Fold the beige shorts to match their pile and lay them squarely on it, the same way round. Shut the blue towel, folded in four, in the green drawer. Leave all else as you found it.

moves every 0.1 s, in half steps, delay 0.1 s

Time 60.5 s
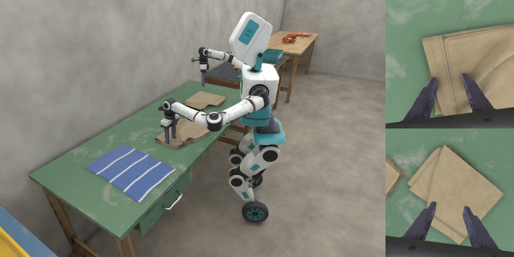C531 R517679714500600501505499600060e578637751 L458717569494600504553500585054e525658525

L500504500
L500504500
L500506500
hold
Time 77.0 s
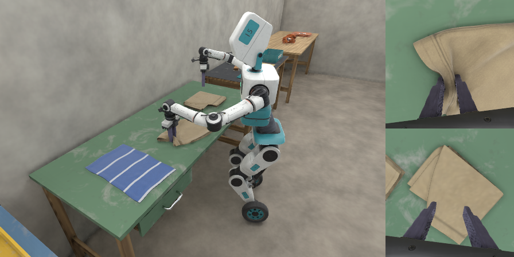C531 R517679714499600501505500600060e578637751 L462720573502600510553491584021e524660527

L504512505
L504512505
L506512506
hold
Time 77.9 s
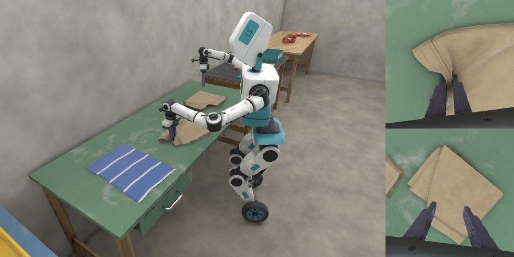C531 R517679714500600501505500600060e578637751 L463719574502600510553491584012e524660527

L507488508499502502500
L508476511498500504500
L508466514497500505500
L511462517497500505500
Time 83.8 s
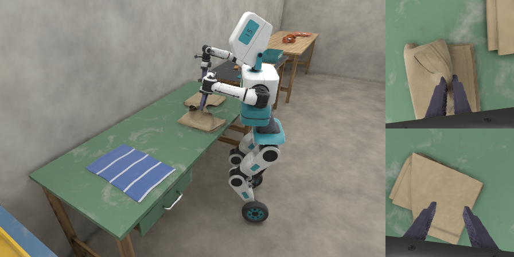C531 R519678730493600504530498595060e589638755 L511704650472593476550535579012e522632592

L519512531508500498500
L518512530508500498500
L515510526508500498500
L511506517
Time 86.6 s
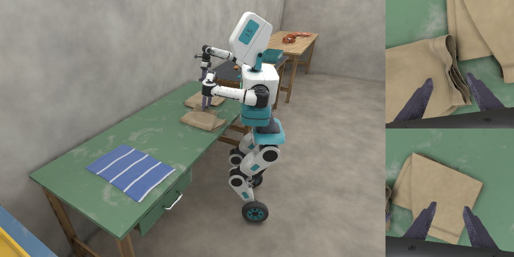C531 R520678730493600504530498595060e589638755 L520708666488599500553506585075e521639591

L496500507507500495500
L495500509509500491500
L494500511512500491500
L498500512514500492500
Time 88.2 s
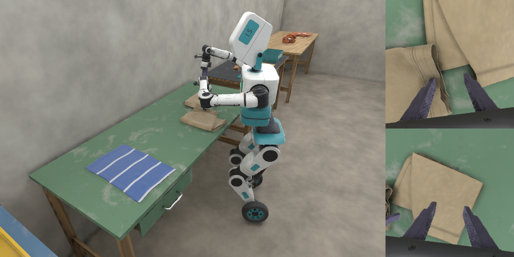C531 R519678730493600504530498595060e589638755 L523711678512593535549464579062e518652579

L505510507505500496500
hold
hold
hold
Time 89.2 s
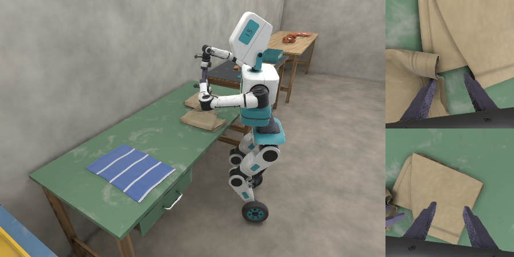C531 R520678730493600504530498595060e589638755 L524714680514591539548459578062e518656578

L502508501
hold
hold
L500500500
hold
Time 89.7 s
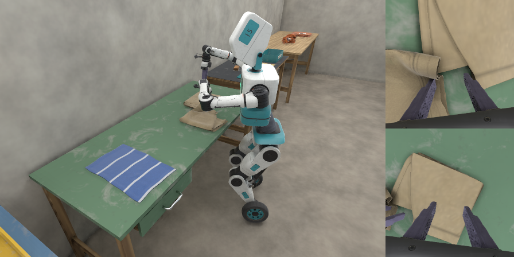C531 R520678730493600504530498595060e589638755 L524715680514591539549460578062e518656579

hold
hold
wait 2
R494502494500500500525 L502496501500502500523
R485502485500502500500 L500486500
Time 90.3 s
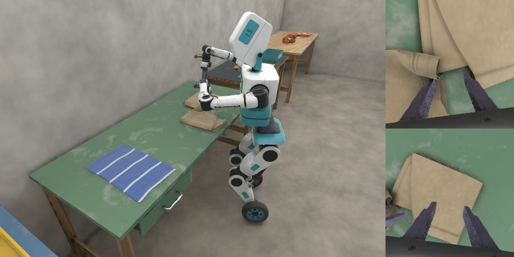C531 R519678730493600504530498595060e589638755 L524714680514591539549460577062e518656578

R471504473500506500500 L499472497497500501500
R460506460500508500500 L500458496495500502500
R453508449500508500500 L500448491492502502500
R450510441499508502500 L501446482489502503500
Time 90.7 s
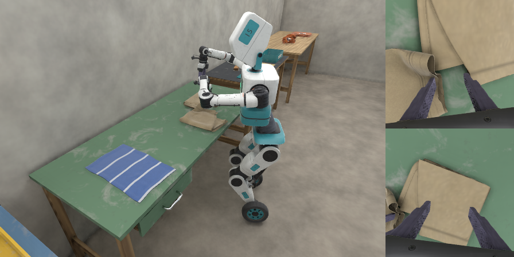C531 R512679722493600505534498594085e582637752 L524707679513592536549462578066e518652579

R453512436500508500500 L500456466489502503500
R458512431500506500500 L500468450489502503500
R459512430500506500500 L498478442492500502500
R460510431501506498500e444486460 L497484439494500503500
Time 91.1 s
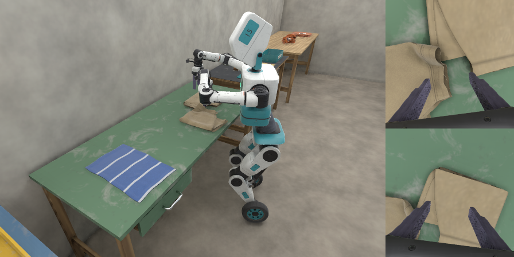C531 R502682708494600505539498592085e567637745 L524698670511595529551470580085e517644578

R460512431501506498500e445472454 L498488437492500502500
R461512429501504498500 L498490437493500501500
R463512430501504498500 L498492437493502501500
R463512430501506498500 L498494437493502501500
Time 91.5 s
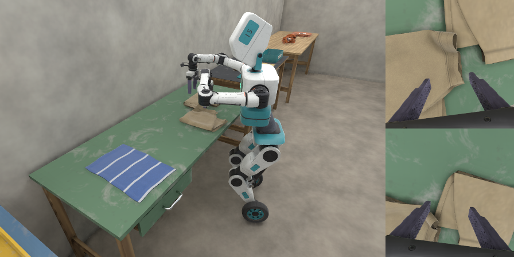C531 R493684692496600506543496590085e555634735 L524695656509597524552475582085e515642567

R464516428501506498500 L498498437493500501500
R466516429500504500500 L498500437495500502500
R469516428500504500500 L498502437495500502500
R471518427501504498500 L496502436493500501500
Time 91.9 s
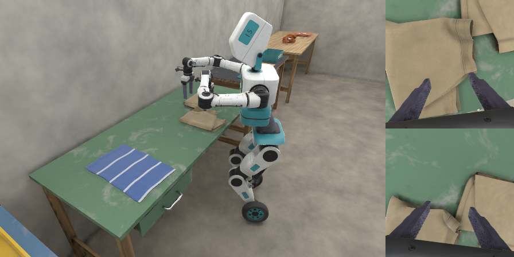C531 R485688676498600507547494588085e543634721 L523695642508598520553479582085e515641556

R477520426503504499500 L496504436
R482520424503504499500 L495506438496502500500
R487522424503504499500 L497510439493502501500
R491524425503504499500 L497512439493500501500
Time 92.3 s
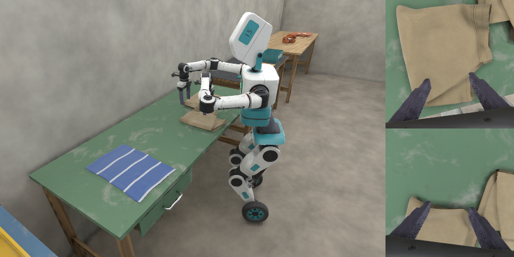C531 R481692661500600509549492587085e535635706 L522696630507598517553482583085e516641544

R494524424503504499500 L495514438496500500500
R496524423501502498500 L495514438496500500500
R502524430501502498500 L496514445496500500500
R502520442503504499500 L497514455496500500500
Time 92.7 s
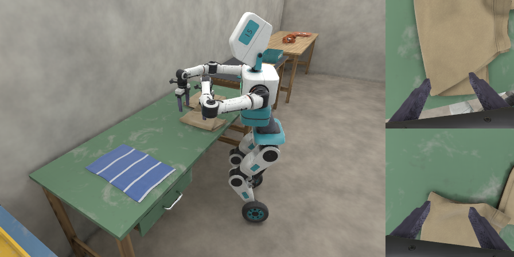C531 R480698642503599511551489585085e531637689 L521699614507599513553485583085e520642533

R501514460 L498512470496500500500
R502508476 L499508481
R500504491
R499500497
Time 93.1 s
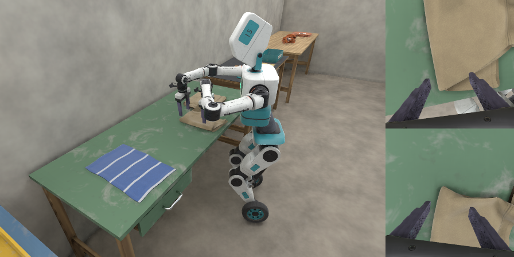C531 R480700634503599512553488584085e531638679 L521701608507599511553487584085e522644527

hold
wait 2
R500506500 L500504500
R500512500 L500512500
R503524499499500497500 L501522498
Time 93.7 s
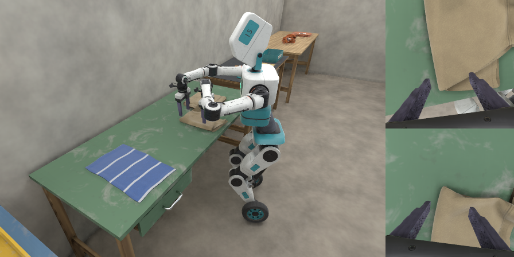C531 R480701634503599512553488584085e531638679 L521701608507599511553487584085e522644527

R505534498 L502532496
R507542499 L502540496499500502500
R507544499 L502544496
R505544498498500499500 L502540496
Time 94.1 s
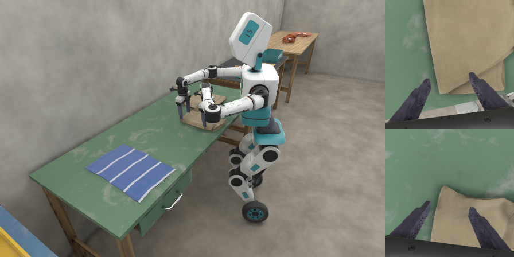C531 R481708634504599512553488584085e531642680 L521708608506599510553488584085e523647526

R505536498 L502536496
R504526500 L501526498
R502514501 L500514500
R500506500 L500506500
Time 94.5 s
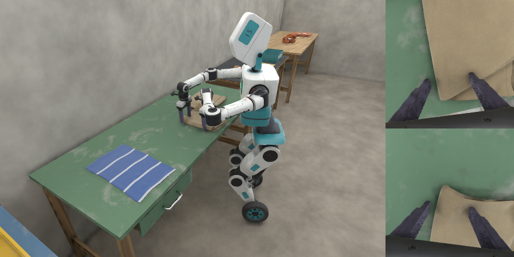C531 R482716634505599511552488584085e531646681 L522716607506599510553488584085e523651525

R500502500
hold
hold
R500502500 L500502500
R500506500 L500504500
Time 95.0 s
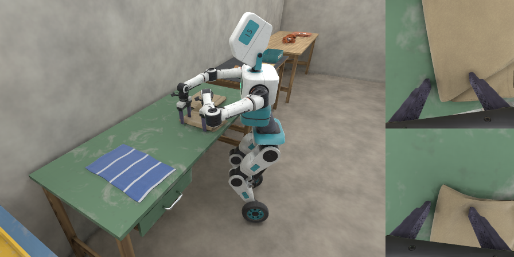C531 R482717634505599511553488584085e531647681 L522717607506599510553488584085e523651525

R499510502 L502506501
R502510501 L502508501
R502508501 L499508502
R499508502 L499508502
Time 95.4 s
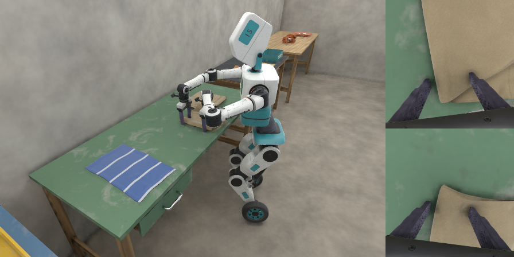C531 R483719634505599511553488584085e531648681 L522718607506599510553488584085e523652525

R499510502 L500506500
R501512503501502498500 L500506500
L500508500
R499510502
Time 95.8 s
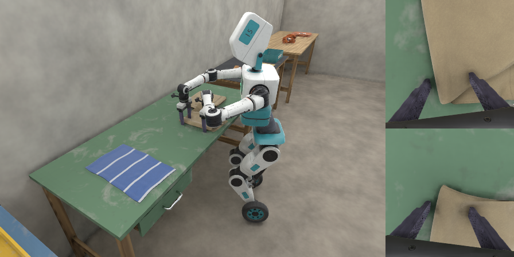C531 R483719634505599510553489584084e531648681 L522719607506599510553488584085e523652526

hold
L500506500501498498500
hold
R501510503503500499500
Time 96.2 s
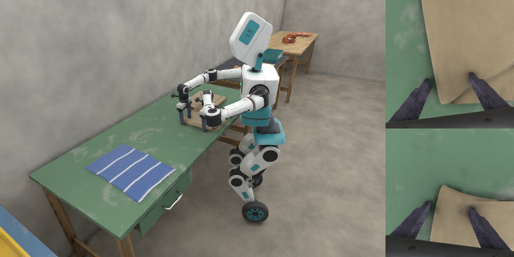C531 R483719634505599510553489584084e531648681 L522719607505599510553489584085e523652526

hold
hold
R501508503503500499480 L502506501501500498479
R502508505 L503506504
R503508506 L503506506
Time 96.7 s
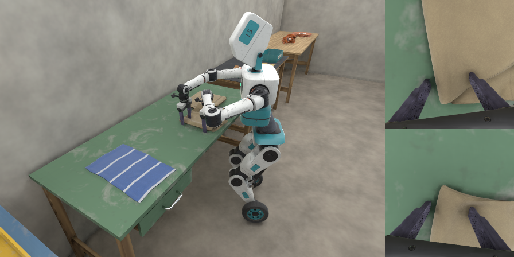C531 R483719634505599510553489584084e531648682 L522719607505599509553489584085e523652526

R506508510504500497500 L507506508504500497500
R508508511 L505504507
R506506510 L507504508
R506508510504500497497 L508504511
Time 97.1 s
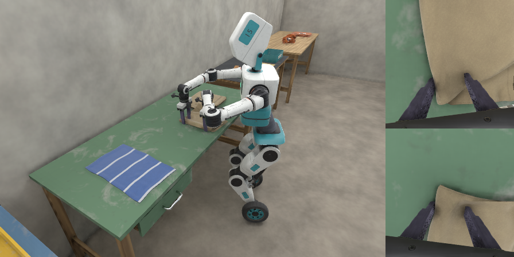C531 R483719635505599511553488584065e531648682 L522719608506599510553488584064e523653527

hold
hold
R505508507501500498500
hold
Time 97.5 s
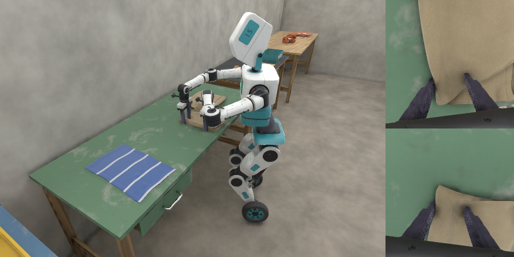C531 R483719635505599511553488584062e531648683 L523719609506599510553488584064e523653527

R503508506
R503508506504500497490 L503506504503500499490
R504508509504500497490 L503506506504500497490
R505508512504500497490 L507506508504500497490
